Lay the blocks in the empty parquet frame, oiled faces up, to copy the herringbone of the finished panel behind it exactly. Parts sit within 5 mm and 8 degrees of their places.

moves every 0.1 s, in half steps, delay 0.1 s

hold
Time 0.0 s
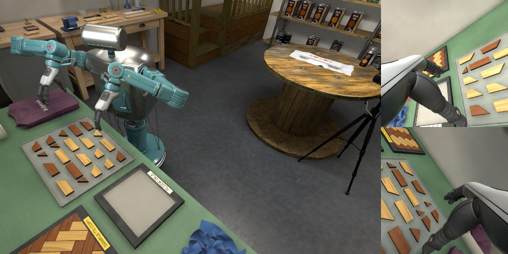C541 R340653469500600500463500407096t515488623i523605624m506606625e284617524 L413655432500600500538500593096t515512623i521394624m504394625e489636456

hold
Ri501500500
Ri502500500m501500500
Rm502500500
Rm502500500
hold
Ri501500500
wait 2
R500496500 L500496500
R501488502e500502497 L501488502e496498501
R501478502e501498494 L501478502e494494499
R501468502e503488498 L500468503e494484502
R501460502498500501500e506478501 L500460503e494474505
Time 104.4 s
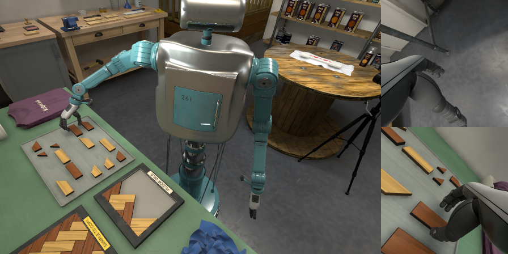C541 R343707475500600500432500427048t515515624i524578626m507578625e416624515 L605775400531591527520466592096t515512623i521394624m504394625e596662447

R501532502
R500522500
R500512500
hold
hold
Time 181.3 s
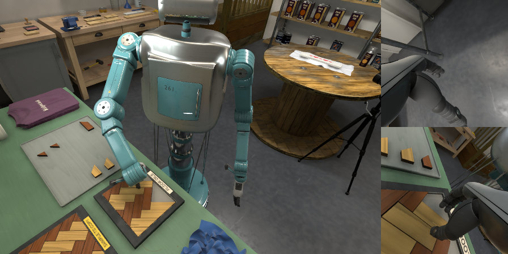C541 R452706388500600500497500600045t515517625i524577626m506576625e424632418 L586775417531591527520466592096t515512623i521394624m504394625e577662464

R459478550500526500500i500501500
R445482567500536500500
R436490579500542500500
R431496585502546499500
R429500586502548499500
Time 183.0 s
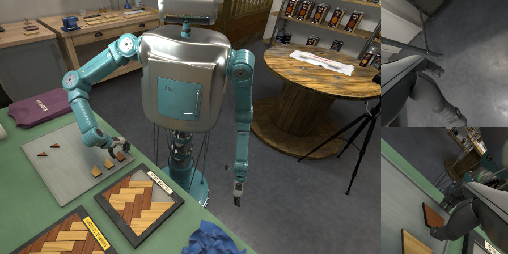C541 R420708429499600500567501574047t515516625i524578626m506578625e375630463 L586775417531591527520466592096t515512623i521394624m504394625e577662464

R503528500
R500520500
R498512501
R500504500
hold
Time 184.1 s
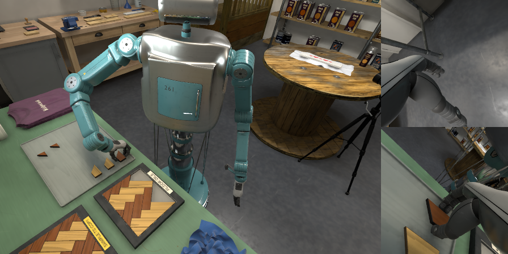C541 R420714429500600500567500574038t515520625i524573626m506573625e377632462 L586775417531591527520466592096t515512623i521394624m504394625e577662464

Rt500505500i500494500m500495500
Rt500500499i500499500m500495500
Rt500504499i499498499m500499499
R500498500t501507499i499497499m500499499
R500484500
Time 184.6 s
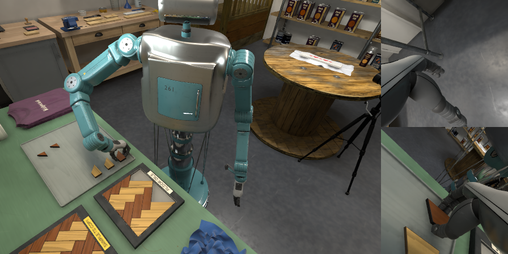C541 R420714429500600500567500574033t515522624i524569625m506569625e377632462 L586775417531591527520466592096t515512623i521394624m504394625e577662464

R500468497500502500500
R509458488500510500500t500506499m500498499
R521456475500520500500
R537460453501534502500
R553470437500546500500
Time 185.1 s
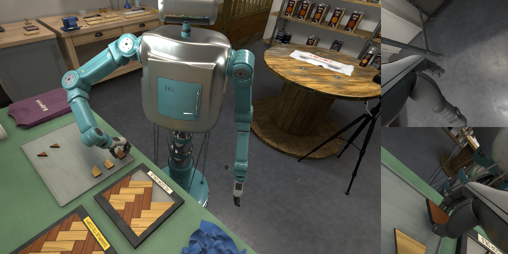C541 R423704425500600500575500567032t515523625i524569625m506570625e375629462 L586775417531591527520466592096t515512623i521394624m504394625e577662464

R562484425500556500500
R564496421500560500500
R562506422500560500500
R557514429499554498500
R543522446499540498500
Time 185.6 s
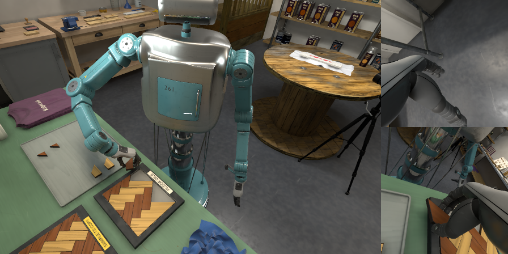C541 R439702405499600501598500521032t515523625i524569625m506570625e381634455 L586775417531591527520466592096t515512623i521394624m504394625e577662464

R530524466499528498500
R515516484
R504506495498504501500
hold
R500500500
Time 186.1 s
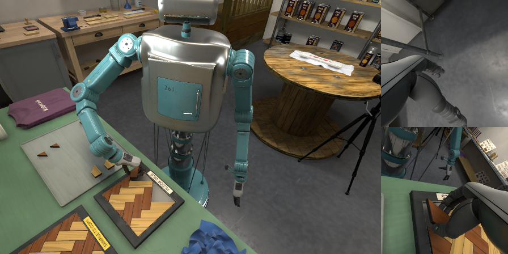C541 R444706399500600500600500504032t515523625i524569625m506570625e386638452 L586775417531591527520466592096t515512623i521394624m504394625e577662464

R500500500500500503500
R504508499499502513500e502494486
R509514498501502524500
R508518497500502530500
R506518498499502526500
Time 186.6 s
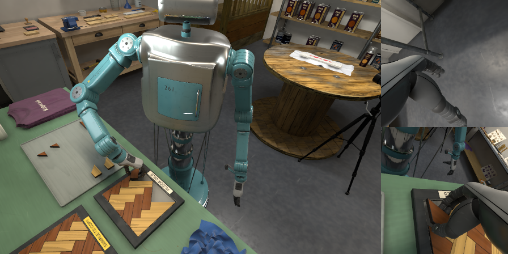C541 R445708398488599501599512503032t515523625i524569625m506570625e387637450 L586775417531591527520466592096t515512623i521394624m504394625e577662464

R506514501
R501510502499500506500
hold
R500502500
hold
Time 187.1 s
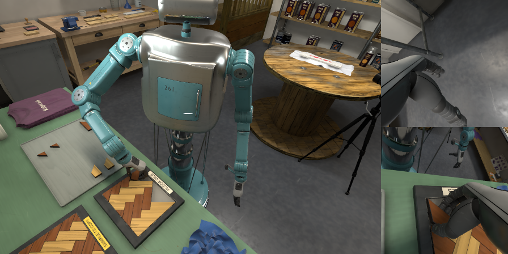C541 R445711398478598500598522502032t515523625i524569625m506570625e389638447 L586775417531591527520466592096t515512623i521394624m504394625e577662464

hold
Rt500503500i500498500m500499500
Rt500499500i500499500m500499500
Ri500501500m500501500
Rt500498500i500502500m500502500
Rt500498500i500503500m500503500
Rt500497500i500503500m500503500
Rt500495500i500507500m500504500
